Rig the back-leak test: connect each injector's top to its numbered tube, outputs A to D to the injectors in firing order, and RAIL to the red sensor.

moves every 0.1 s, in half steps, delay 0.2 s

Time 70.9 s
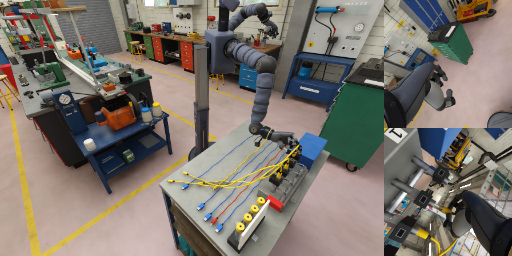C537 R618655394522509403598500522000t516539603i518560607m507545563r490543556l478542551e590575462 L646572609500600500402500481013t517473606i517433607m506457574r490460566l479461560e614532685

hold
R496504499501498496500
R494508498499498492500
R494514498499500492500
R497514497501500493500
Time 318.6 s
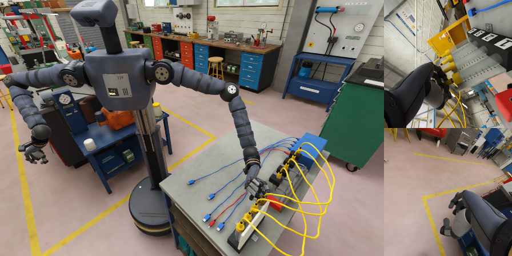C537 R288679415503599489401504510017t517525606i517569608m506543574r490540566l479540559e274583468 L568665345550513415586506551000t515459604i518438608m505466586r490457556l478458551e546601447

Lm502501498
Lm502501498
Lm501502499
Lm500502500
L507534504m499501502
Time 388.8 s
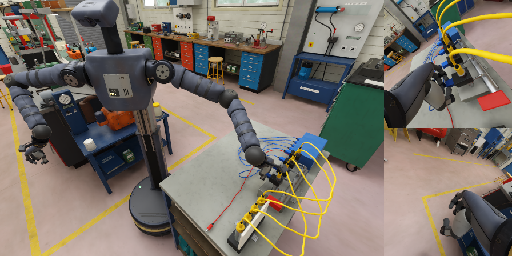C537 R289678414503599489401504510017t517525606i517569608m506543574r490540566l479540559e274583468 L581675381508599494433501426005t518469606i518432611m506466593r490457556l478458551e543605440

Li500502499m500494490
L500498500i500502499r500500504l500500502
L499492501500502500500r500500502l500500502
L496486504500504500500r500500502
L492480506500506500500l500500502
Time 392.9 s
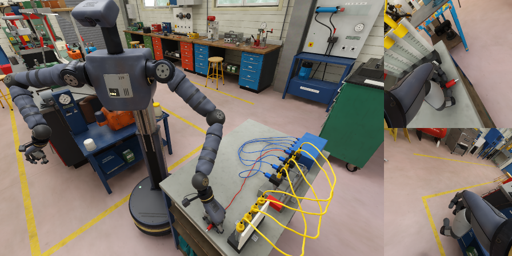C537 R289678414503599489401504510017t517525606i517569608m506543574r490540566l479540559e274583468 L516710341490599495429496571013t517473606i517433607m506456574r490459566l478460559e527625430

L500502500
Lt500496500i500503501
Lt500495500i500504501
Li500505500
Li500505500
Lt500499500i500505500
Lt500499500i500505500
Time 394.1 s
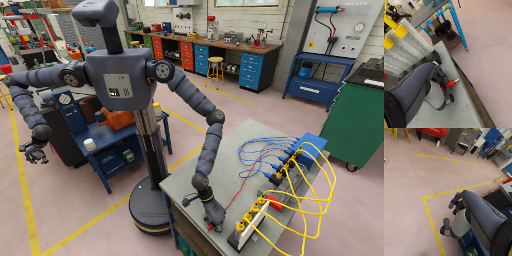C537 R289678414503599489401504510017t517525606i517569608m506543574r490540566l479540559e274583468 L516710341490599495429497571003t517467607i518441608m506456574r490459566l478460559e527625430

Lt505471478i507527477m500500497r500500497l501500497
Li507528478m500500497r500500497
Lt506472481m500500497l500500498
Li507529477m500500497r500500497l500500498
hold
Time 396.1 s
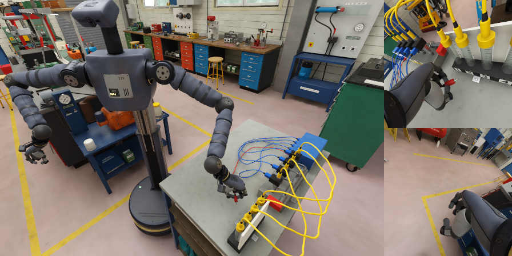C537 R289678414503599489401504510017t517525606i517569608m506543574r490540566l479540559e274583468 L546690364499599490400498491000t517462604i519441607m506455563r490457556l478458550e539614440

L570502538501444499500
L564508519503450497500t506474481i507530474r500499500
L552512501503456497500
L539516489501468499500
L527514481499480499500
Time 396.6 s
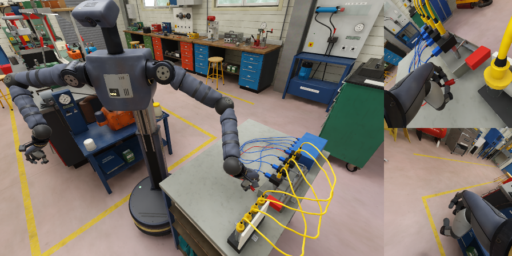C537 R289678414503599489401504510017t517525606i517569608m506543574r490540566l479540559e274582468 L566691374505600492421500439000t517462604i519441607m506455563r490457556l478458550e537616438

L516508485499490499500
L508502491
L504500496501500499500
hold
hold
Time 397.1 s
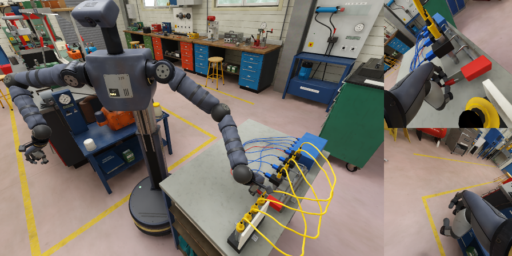C537 R289678414503599489401504510017t517525606i517569608m506543574r490540566l479540559e274582468 L571693371507600493427500432000t517462604i519441607m506455563r490457556l478458550e533619431

hold
L504502496500494500500
L507502493501488501500
L505502488502484504500
L505502488503486503500
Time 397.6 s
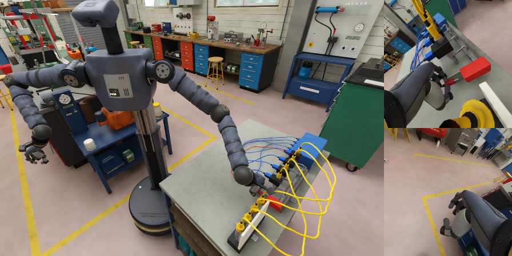C537 R289678414503599489401504510017t517525606i517569608m506543574r490540566l479540559e274582468 L571693370507600493429500430000t517462604i519441607m506455563r490457556l478458550e532619430

L504500493501492501500
Lt506474482i508530473
hold
L499500501
L500500500
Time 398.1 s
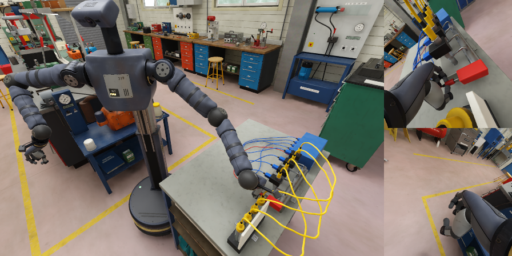C537 R289678414503599489401504510017t517525606i517569608m506543574r490540566l479540559e274582468 L572694368505600495435500424000t517462604i518441607m506455563r490457556l478458550e529620424

L501500499
L502500494501500501500
L505500491
L505498491
L505498491
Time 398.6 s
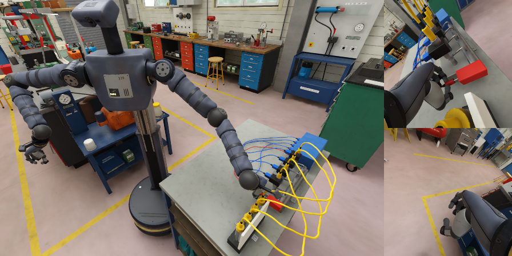C537 R289678414503599489401504510017t517525606i517569608m506543574r490540566l479540559e274582468 L573694368505600496435500424000t517462604i518441607m506455563r490457556l478458550e528620422

L505500494
hold
hold
Lt506474483i508530473m499505505
Lm500504508
Lm500503508
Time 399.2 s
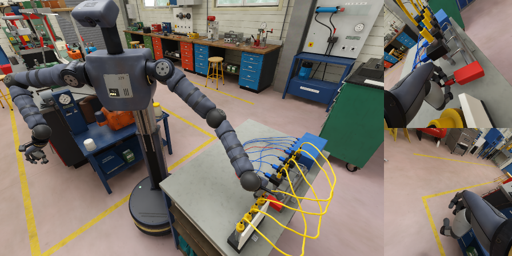C537 R289678414503599489401504510017t517525606i517569608m506543574r490540566l479540559e274582468 L573693367505600496435500424000t517462604i518441607m506455563r490457556l478458550e527619420

L503500497m500503508
Lm500504507
Lm500504507
Lm500503507
hold
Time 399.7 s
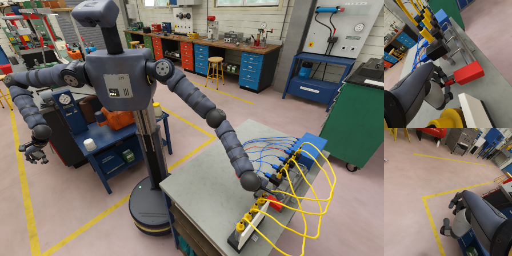C537 R289678414503599489401504510017t517525606i517569608m506543574r490540566l479540559e274582468 L573693367505600496435500424000t517462604i518441606m506463576r490457556l478458550e527619420

hold
Lm500501506
Lm500501509
Lm499500510
Lm499498511
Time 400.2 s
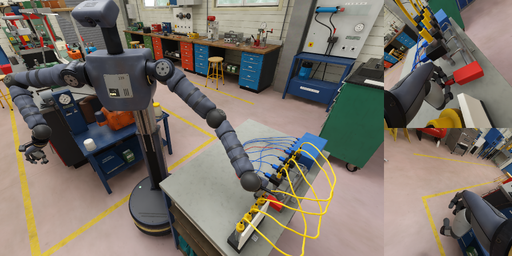C537 R289678414503599489401504510017t517525606i517569608m506543574r490540566l479540559e274582468 L573693366505600496435500424000t517462604i518441607m506467583r490457556l478458550e527619420

L504498496m499495511
L506498490m500493510
L510498485m500491507
L514498478
L517498478
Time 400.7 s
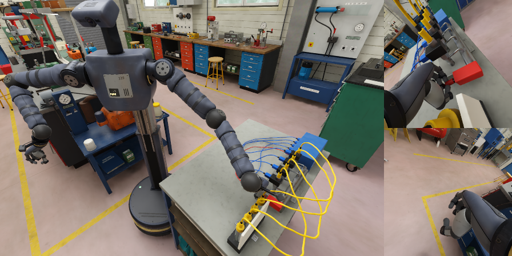C537 R289678414503599489401504510017t517525606i517569608m506543574r490540566l479540559e274582468 L574694366505600496435500424000t517461605i518440608m505469589r490457556l478458550e526619419

L516498476
L514500481
hold
hold
hold
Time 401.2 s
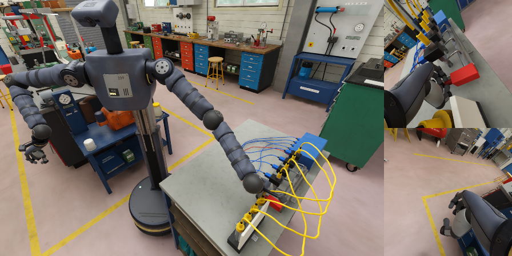C537 R288678415503599489401504510017t517525606i517569608m506543574r490540566l479540559e274582468 L575693364505600496436500423000t516459605i518438608m505466588r490457556l478458550e523618414

L513502482
hold
L505500491
L499500501500500500500
L499502504
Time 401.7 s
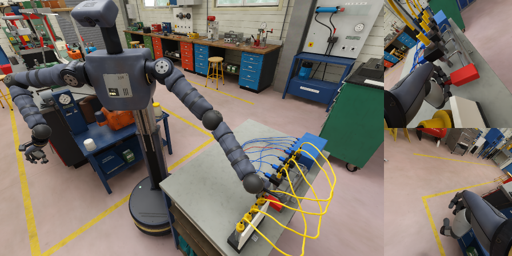C537 R288678415503599489401504510017t517525606i517569608m506543574r490540566l479540559e274582468 L575693364505600496436500423000t516459605i518438608m505466588r490457556l478458550e523618413

L497500503
hold
hold
Lt505481487i506528481m500501499
Lt502493496i502511495m500500499
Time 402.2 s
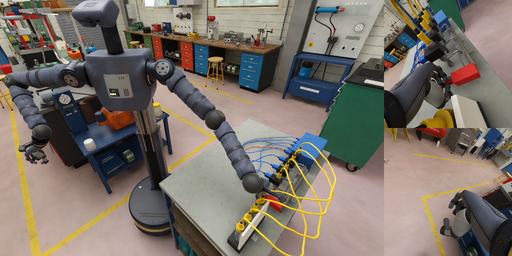C537 R289678414503599489401504510017t517525606i517569608m506543574r490540566l479540559e274582468 L575693365505600497436500424000t517459605i518438608m505466588r490457556l478458550e525619417

Lt500501500i500499500m500499500
Lt500501500i500497500m500499501
Lt500502500i499496500
Lt500503500i499496500
Lt499514500i498492499m501496493r500502503l500502504
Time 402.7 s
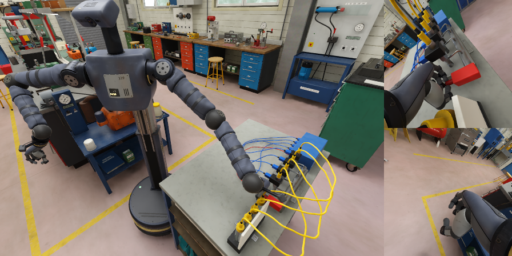C537 R289678414503599489401504510017t517525606i517569608m506543574r490540566l479540559e274582468 L574693365505600496436500423000t517462606i518435609m505466588r490457556l478458550e525619417

Lt500512500i499494499m501494490r500501503l500501503
Lt500508500i500499499m501493491r500502507l501502505
Lm500497497r500500504
Li500502500m500497497r500500504l500500502
Lr500500502l500500502
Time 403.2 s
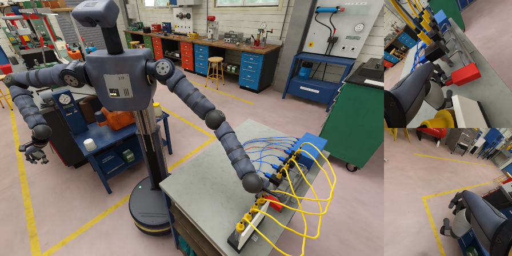C537 R289678414503599489401504510017t517525606i517569608m506543574r490540566l479540559e274582468 L574693365505600496436500423016t517475606i517430607m506458577r490459562l479461556e525619417

Lr500500502
L497496503l500500502
L492490509r500501501l500500502
L484484518r500501501
L476480527r500501501
L470476534e536488553
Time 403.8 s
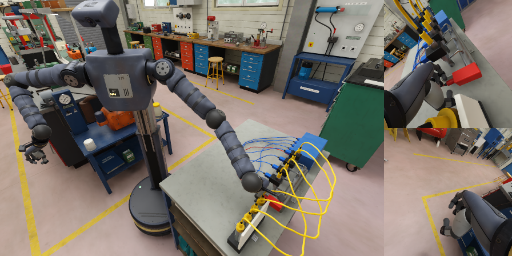C537 R289678414503599489401504510017t517525606i517569608m506543574r490540566l479540559e274582468 L574692366505600496436501423016t517475606i517431608m506457575r490459565l478460558e526619419

L464474538
L463476539501502501500l501500500
L460478539501504501500
L456482541500510500500
L453484541500518500500
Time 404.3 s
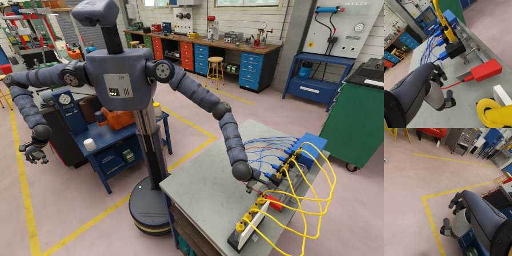C537 R289678414503599489401504510017t517525606i517569608m506543574r490540566l479540559e274583468 L564685376505600497435501424016t517475606i517431608m506457575r490460566l479461559e537615436

L449488543503526500500
L446490540501532499500
L443492540501536499500
L442492542501538499500
L442492542503538497500
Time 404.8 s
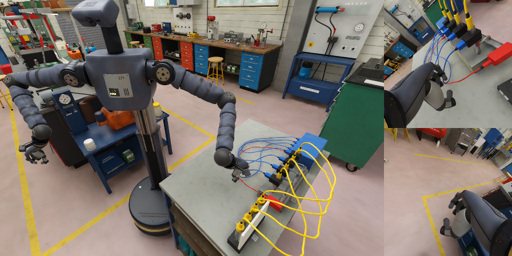C537 R289678414503599489401504510017t517525606i517569608m506543574r490540566l479540559e274583468 L552682386506600496422502438016t517475606i517431608m506457575r490460566l479461559e542609446

L442492542503536497500
L443492540501536499500
L443494540501536499500
L447494536501534499500
L455494533501530499500
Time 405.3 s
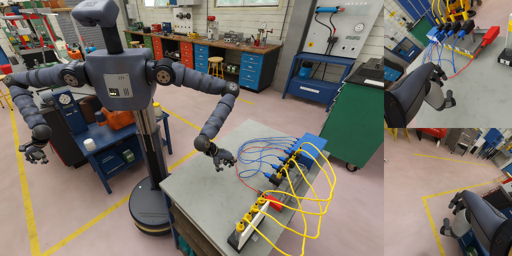C537 R289678414503599489401504510017t517525606i517569608m506543574r490540566l479540559e274583468 L535679398507600495404506472016t517475606i517431608m506457575r490460566l479461559e548598453

L469496523501522499500
L480498514501512499500
L490500505500506500500
hold
L500500500
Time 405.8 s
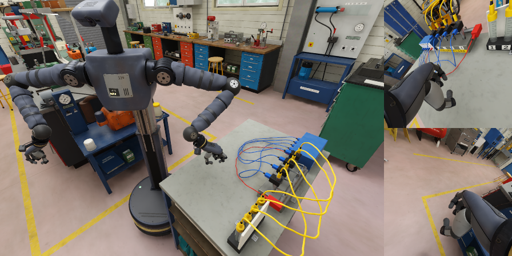C537 R289678414503599489401504510017t517525606i517569608m506543574r490540566l479540559e274583468 L526678405508599494401507492016t517475606i517431608m506457575r490460566l479461559e548596454

hold
hold
hold
hold
hold
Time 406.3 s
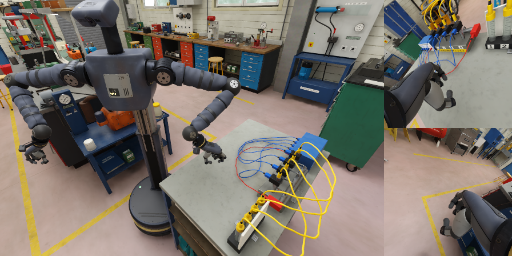C537 R289678414503599489401504510017t517525606i517569608m506543574r490540566l479540559e274583468 L525678405508600494401507493016t517475606i517431608m506457575r490460566l479461559e548596454

hold
hold
hold
hold
hold
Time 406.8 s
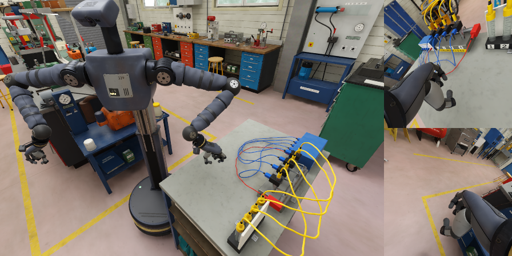C537 R289678414503599489401504510017t517525606i517569608m506543574r490540566l479540559e274583468 L525678405508600494401507493016t517475606i517431608m506457575r490460566l479461559e548596454

done
